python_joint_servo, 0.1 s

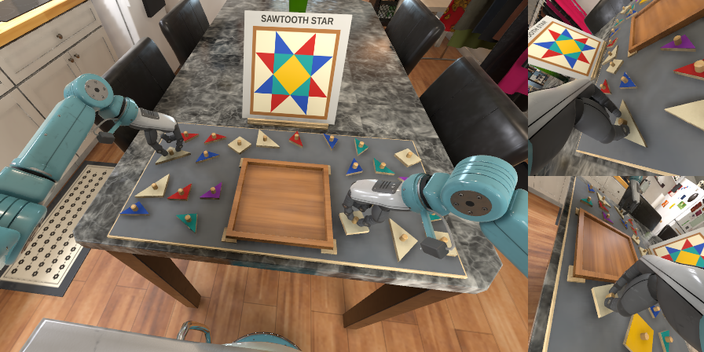R joints 30 46 -35 127 57 -74 -2, 391 -154 967, 0 0 -100, 58 82 0, 0, tips 15 36 124, 17 57 125, 7 44 69. L joints 46 38 -21 71 72 -79 -51, 555 325 948, 1 0 -100, -57 82 0, 10, tips 16 -29 124, 15 -64 126, 6 -43 74. Torso joints 368. Base. Camera 123 9 1418, 62 8 -78, 13 -99 0
right.servo_j([0.519, 0.802, -0.605, 2.214, 0.997, -1.289, -0.028])
right.gripper.move(0.000)
right.move_thumb(0.015, 0.036, 0.124)
right.move_index(0.017, 0.057, 0.125)
right.move_middle(0.007, 0.044, 0.069)
left.servo_j([0.797, 0.667, -0.371, 1.240, 1.256, -1.375, -0.887])
left.gripper.move(0.010)
left.move_thumb(0.016, -0.029, 0.124)
left.move_index(0.015, -0.064, 0.126)
left.move_middle(0.006, -0.043, 0.074)
torso.move(0.368)
base.move(0.000, 0.000, 0.000)

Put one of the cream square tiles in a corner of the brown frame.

right.servo_j([0.576, 0.755, -0.625, 2.243, 0.977, -1.360, 0.043])
right.move_thumb(0.016, 0.047, 0.120)
right.move_index(0.018, 0.047, 0.121)
right.move_middle(0.007, 0.044, 0.066)
left.servo_j([0.797, 0.665, -0.373, 1.236, 1.255, -1.374, -0.889])
left.gripper.move(0.011)
left.move_index(0.014, -0.066, 0.126)
left.move_middle(0.006, -0.044, 0.074)
